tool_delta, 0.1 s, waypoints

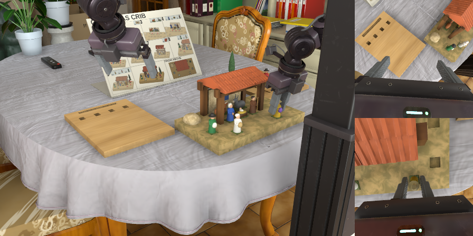R 281 425 982, -14 97 21, 82 -1 57, 28. L -122 261 855, 18 85 50, 94 0 -34, 110. Base. Camera 1252, -1 42 91, 100 2 0

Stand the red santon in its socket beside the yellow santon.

R510500461501500499500 L500500500501499499500 B500500500
